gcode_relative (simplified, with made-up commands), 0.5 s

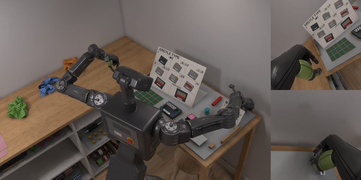R 693 -381 34, 14 15 -98, 75 -66 0, 8, tips 15 30 124, 15 63 125, 6 44 74, -10 40 66, -22 39 59. L 342 395 316, 0 -1 -100, -96 26 -1, 5, tips 15 -32 124, 16 -62 126, 6 -43 74, -10 -40 66, -21 -39 60. Base. Camera -663 -673 1438, 55 50 -67, 59 -80 -11

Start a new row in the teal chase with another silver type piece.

T1 G91 G1 X0.6 Y-0.4 Z-1.5 A0.0 B0.0 C0.0 S0.5
T1 M100 (thumb) 0.0 4.4 -0.3
T1 M100 (index) 0.2 -5.5 -0.1
T2 G91 G1 X0.0 Y0.0 Z0.0 A0.0 B0.0 C0.0 S5.0
